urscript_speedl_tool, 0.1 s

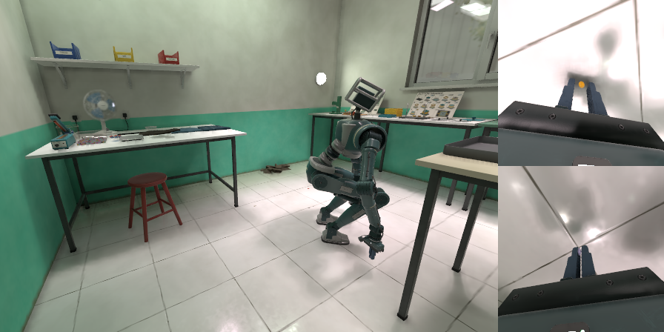R 749 964 1143, 1 100 0, -23 0 97, 5. L 959 1020 1816, 0 100 0, -100 0 6, 24. Base. Camera 1039, -1 29 96, 100 2 0

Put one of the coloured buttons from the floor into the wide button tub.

speedl(in_tool([0.000, 0.000, 0.000, 0.00, 0.00, 0.00]), a=5) # right
rq_move(239) # right
speedl(in_tool([0.003, -0.006, 0.006, 0.00, 0.00, 0.00]), a=5) # left
rq_move(200) # left
set_base([0.000, 0.000, 0.00])
